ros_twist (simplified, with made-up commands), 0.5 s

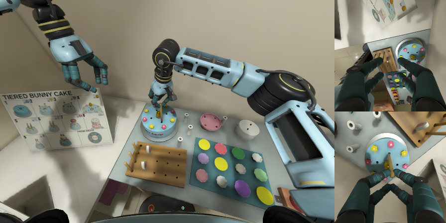R 502 30 225, 13 15 -98, -50 86 6, 3, tips 19 -6 130, 19 13 131, -19 5 130, -19 -4 130. L 444 232 362, -9 -16 -98, 89 -46 0, 29, tips 19 23 131, 19 -22 131, -19 -22 131, -19 23 131. Base. Camera 132 0 579, 66 -1 -75, -1 -100 0

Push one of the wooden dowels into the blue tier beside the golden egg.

right_twist: {linear: {x: -0.001, y: 0.000, z: -0.029}, angular: {x: 0.00, y: 0.00, z: 0.00}}
right_gripper: {position: 0.000}
right_thumb: {thumb_x: 0.000, thumb_y: 0.000, thumb_z: 0.000}
right_index: {index_x: 0.000, index_y: -0.001, index_z: -0.003}
right_middle: {middle_x: 0.000, middle_y: 0.000, middle_z: 0.000}
right_ring: {ring_x: 0.000, ring_y: 0.000, ring_z: 0.000}
left_twist: {linear: {x: 0.000, y: 0.001, z: 0.000}, angular: {x: 0.00, y: 0.00, z: 0.00}}
left_gripper: {position: 0.029}
left_thumb: {thumb_x: 0.000, thumb_y: 0.000, thumb_z: 0.000}
left_index: {index_x: 0.000, index_y: 0.000, index_z: 0.000}
left_middle: {middle_x: 0.000, middle_y: 0.000, middle_z: 0.000}
left_ring: {ring_x: 0.000, ring_y: 0.000, ring_z: 0.000}
cmd_vel: {linear: {x: 0.000, y: 0.000}, angular: {z: 0.000}}
